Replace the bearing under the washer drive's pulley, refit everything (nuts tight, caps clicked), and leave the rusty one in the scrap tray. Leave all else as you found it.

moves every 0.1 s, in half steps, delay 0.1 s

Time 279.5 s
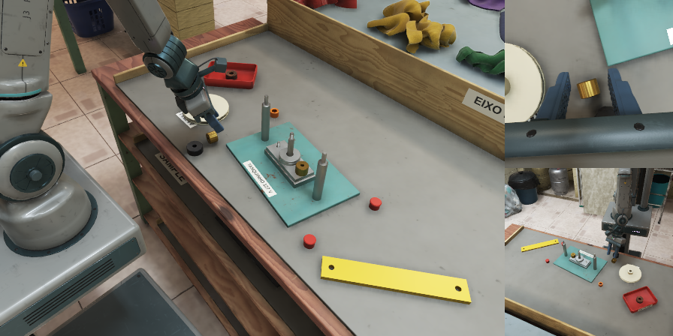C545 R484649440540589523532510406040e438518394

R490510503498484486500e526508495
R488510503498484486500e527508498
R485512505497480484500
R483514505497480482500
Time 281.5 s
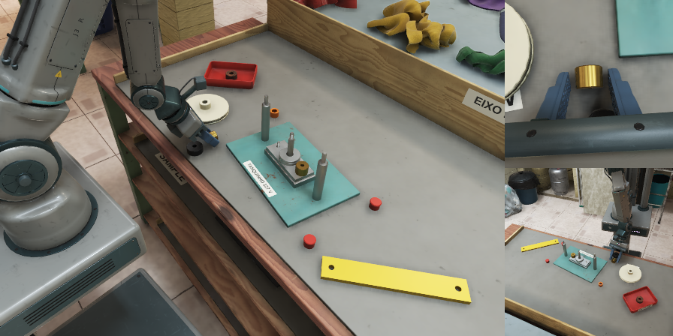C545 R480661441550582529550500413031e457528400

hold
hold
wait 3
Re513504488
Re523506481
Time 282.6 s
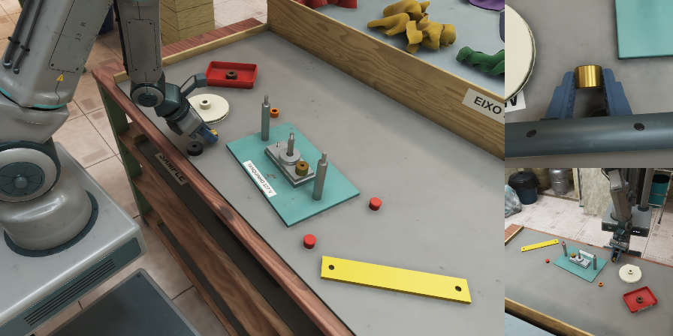C545 R480657441549583528550500413028e457526394

R501480502481492527500
R500486506483492528500
R500490508490494522500e473490502
R502496506491494517500
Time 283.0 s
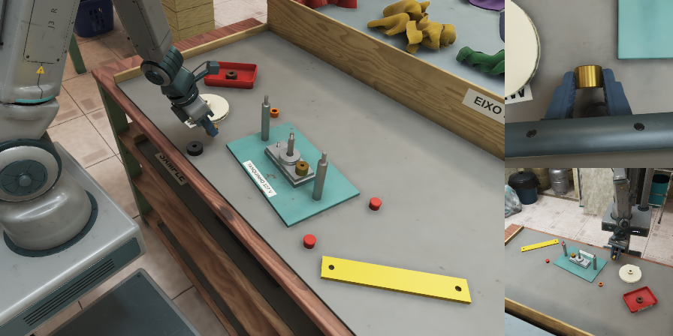C545 R480654442533592520554499416028e448521393

R505500503490494515500
R501500502490494515500e536510481
R498500501488494516500
R501502502483492522500
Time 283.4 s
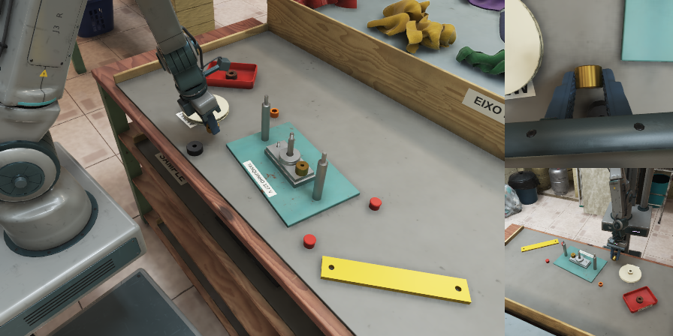C545 R480654442522597514557499418028e451522391

R502504506473490535500
R502502506464486546500
R498500507461484551500
R498500507460484549500
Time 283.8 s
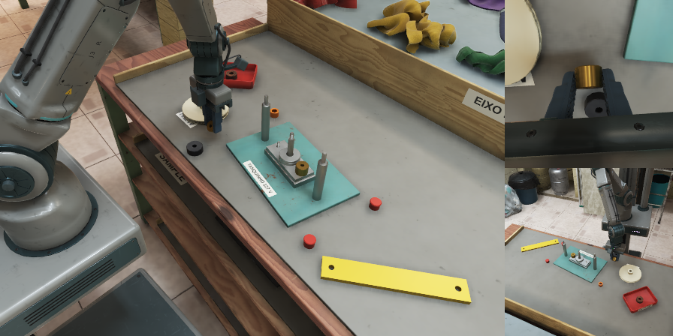C545 R480654443494600493564499423028e469532386

R500500506459484545500
R500500506457482544500
R499500504454482543500e541606575
R501504504455484538500
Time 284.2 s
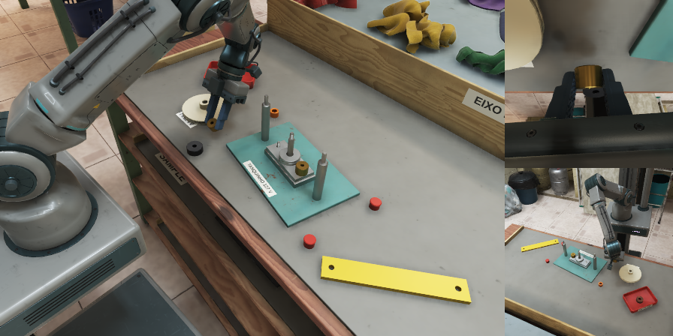C545 R480654445461582458574500433028e486557399

R503510503458486533500
R501516504468490526500
R501526502483494513500
R499530498
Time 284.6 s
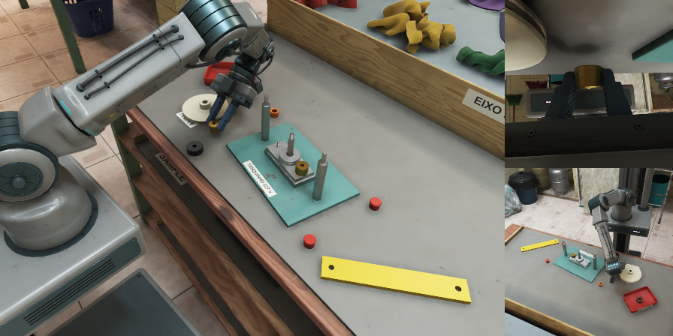C545 R481657446451561438579500439028e488574412

R499524498
R499516498
hold
hold
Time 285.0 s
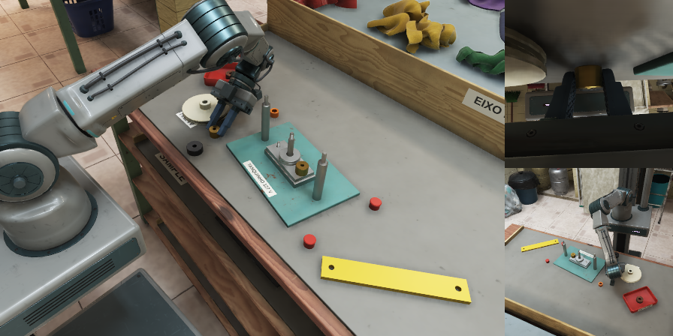C545 R480660446451561437579500439028e488576413

R502508499501500498511
hold
R499506498
hold
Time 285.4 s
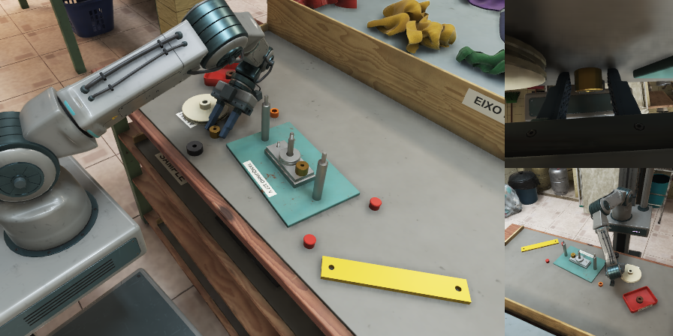C545 R480661446452561437579500439039e488577413

R500494500503502497500
R502478499508502491500
R500472500517508478500e496436464
R498478501526516461503e486408446
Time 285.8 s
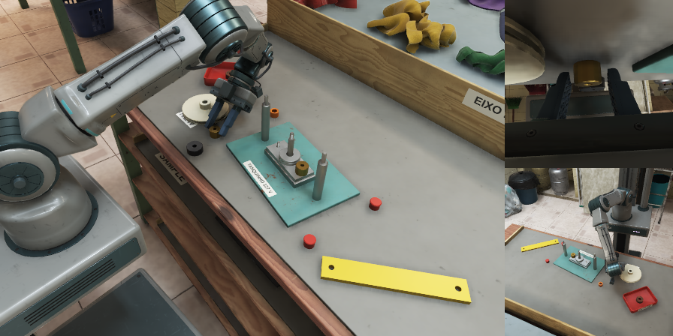C545 R481658446454566441578499438039e488573411

R501488502533524451500
R501490502537528449500
R501490502540530451500
R503490503542532452500
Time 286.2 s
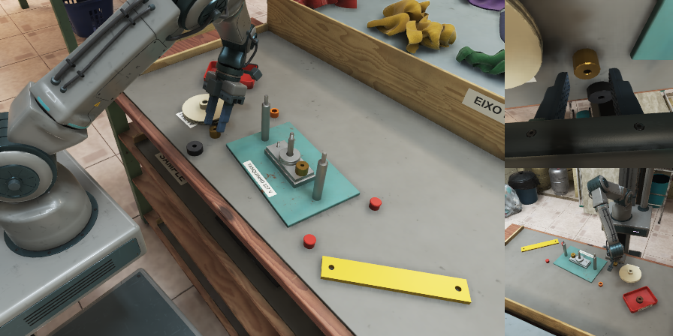C545 R480656446477593471561490421042e480546396

R503488503540530459500
R501490504537526468500e447434463
R501492504527518479500
R501496502514508490500
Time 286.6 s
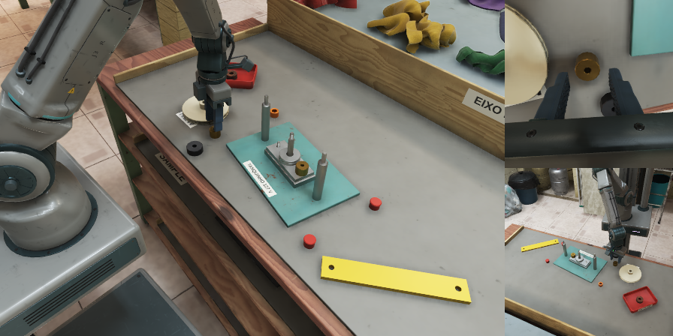C545 R481654447497600497544498410042e470533389

hold
R501500502
hold
hold
R500514500
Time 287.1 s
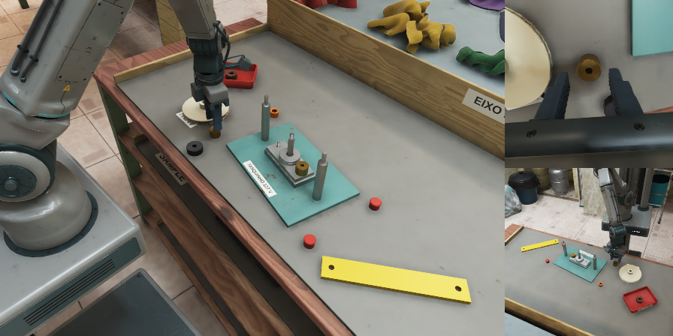C545 R481654447500600500543500410042e467531388

R502528501
R502532501
R500528500
R499522498
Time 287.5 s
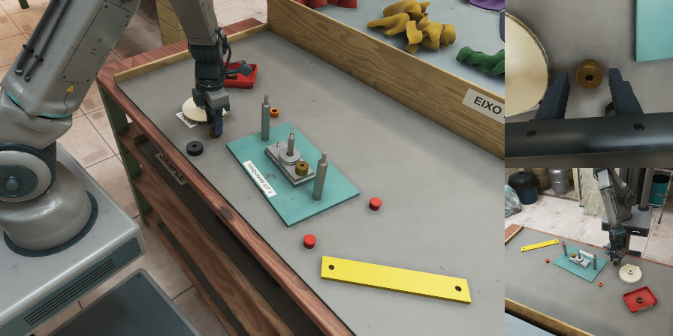C545 R481658447500600500543500410042e469533391

R500516500
R500510500
hold
R500500500
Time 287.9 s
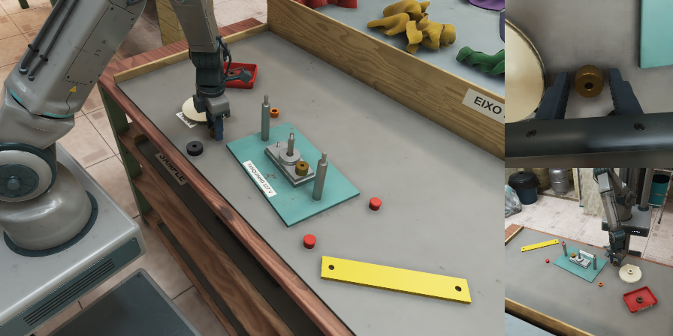C545 R481662447500600500543500410042e470535393

R500500500500500500460
R500500500500500500460
R500500500500500500460
R500498500500500500490
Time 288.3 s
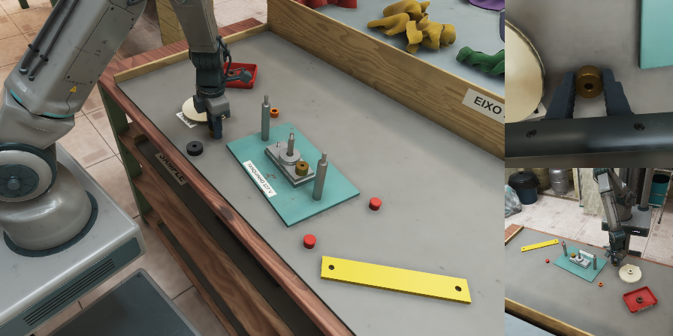C545 R481662447500600500543500410028e470535393

R500498500500500500490
R500500500500500500490
R500500500
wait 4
R500480500
R502458499
R507442496500506500500
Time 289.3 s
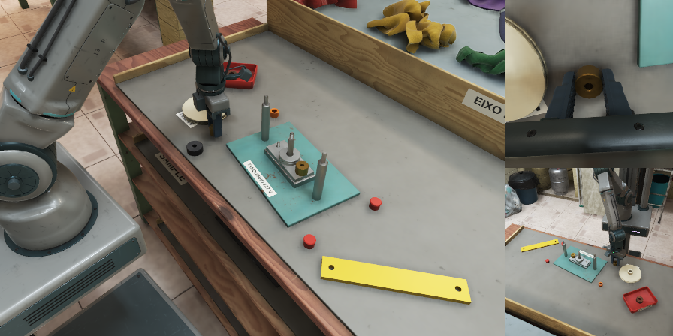C545 R481659447500600500543500410028e470534392

R516438491500512500500e480474462
R534440482500520500500
R550442473500530500500
R563438467500540500500
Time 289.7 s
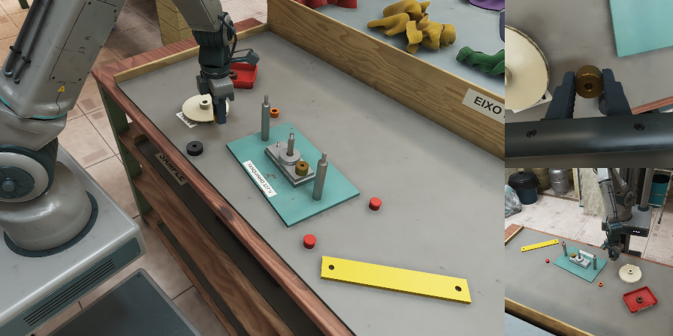C545 R488645443500600500529500404028e465527382

R573434464500544500500
R574430461500546500500
R574430461500546500500
R574432460500546500500e493490475
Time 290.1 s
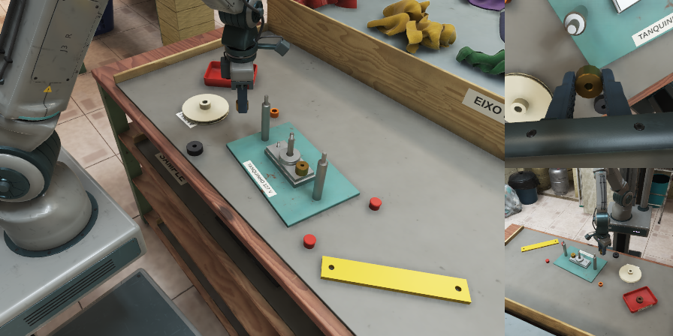C545 R503630435500600500495500400027e460523376

R572436462500544500500e498494478
R567444466500540500500
R556462471500534500500
R541502477500526500500
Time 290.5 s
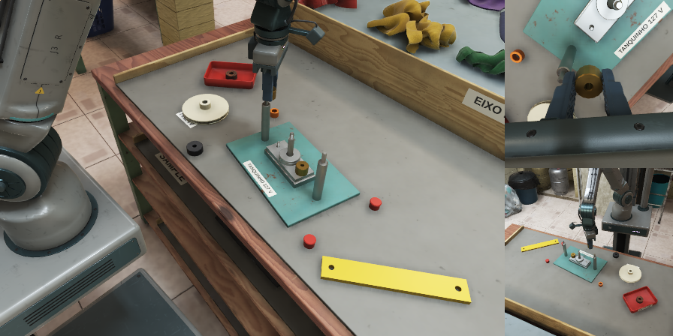C545 R516619429500600500469500405027e460522373

R527540486500518500500
R513568494
R504578499
R500568500
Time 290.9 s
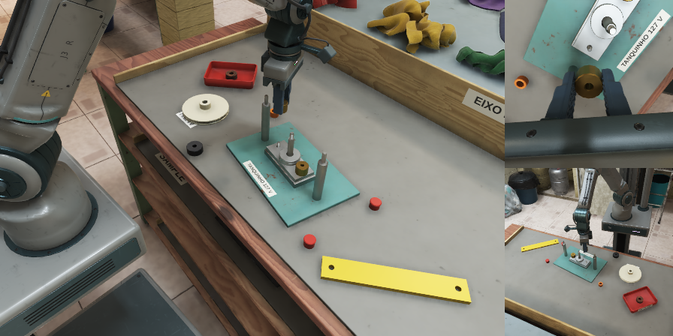C545 R521629426499600500459500409027e465526373

R500548500e522518504
R498524501e513510500
Re504504499
hold
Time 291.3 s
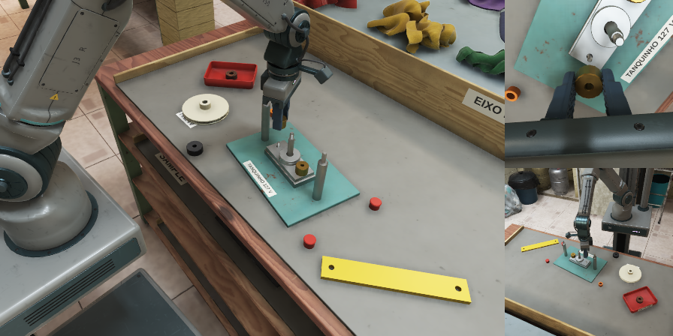C545 R521638426500600500459500409027e470529375

hold
hold
R502512499
R502526499
R500540500
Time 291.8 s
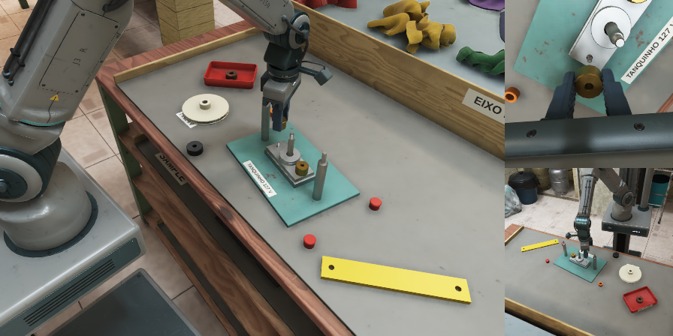C545 R521639426500600500459500409027e470530375

R498542501
R499538498
R499528498
R500520500
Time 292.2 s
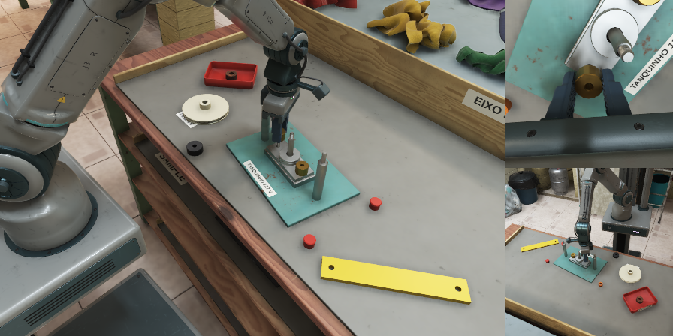C545 R521648426500600500459500409027e474533377

R500514500
R500512500
R500510500
R500512500
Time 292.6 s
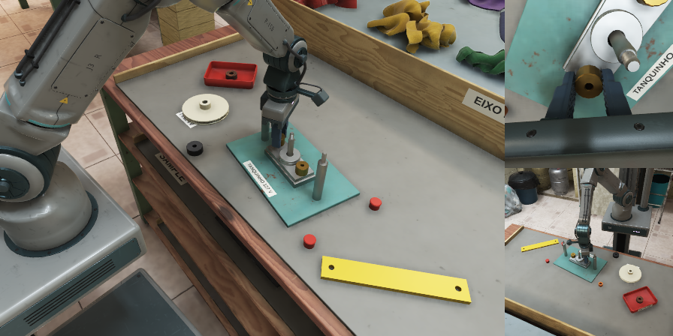C545 R521651426500600500459500409027e475535378

R500512500500506500500
R500506500500536500500e499500511
R500502500500570500500
R500502500500584500500
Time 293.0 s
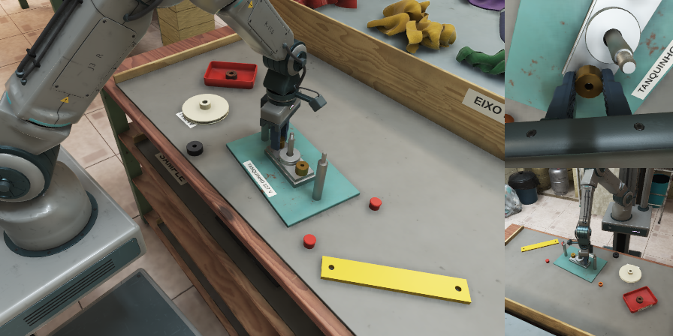C545 R521653426500600500443500418027e476535379

R500502500500586500500
R501502502500586500500e488496522
R501502502500588500500
R502502501500588500500
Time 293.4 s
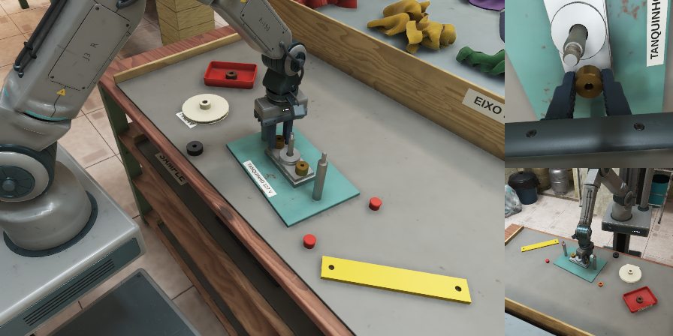C545 R521653426500600500405500468027e472534384

R502502501500582500500
R502500501502552499500
hold
hold
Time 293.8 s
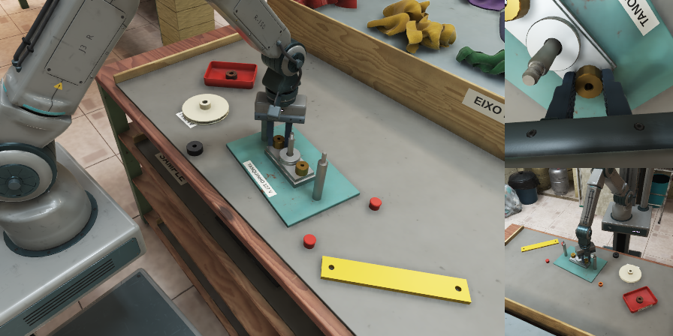C545 R521653426500600500401500515027e469533390

R502502501500500500510
R502502501500500500509
hold
hold
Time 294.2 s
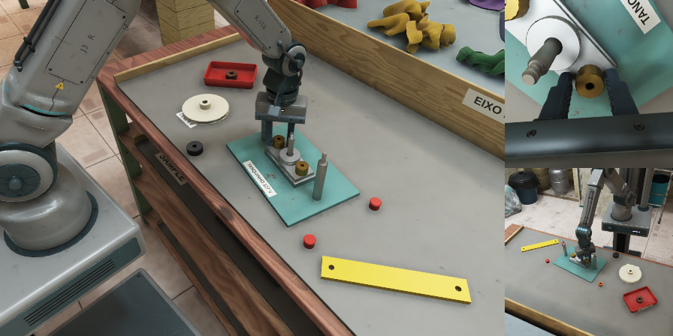C545 R521653426500600500401500515036e469533390

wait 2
R500498500
R500494500
R500488500
R498486501
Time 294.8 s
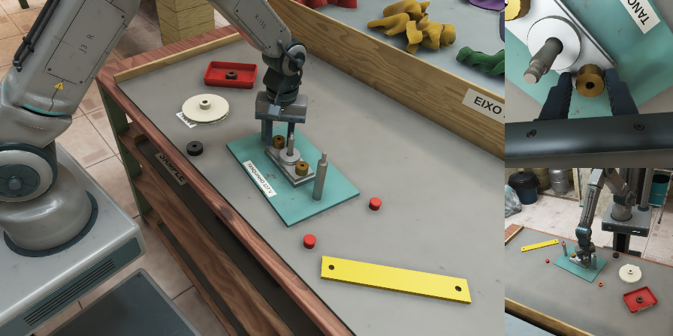C545 R521652426500600500401500515036e469533389

R498486501500492500500
R500492500500456500500
R500498500500416500500e518504470
R500500500500398500500
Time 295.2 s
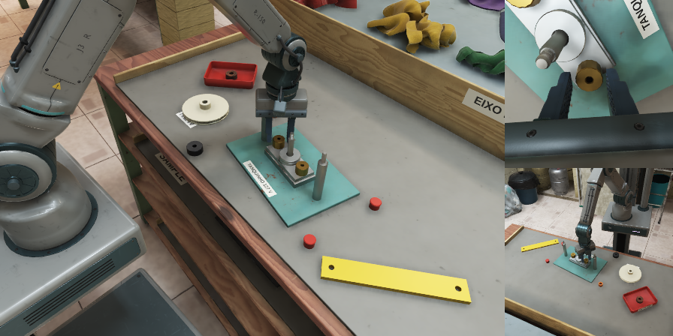C545 R521650426500600500401500484036e470532386

R500500500500394500500
R500500500500394500500
R500500500500394500500e521510465
R500500500500394500500
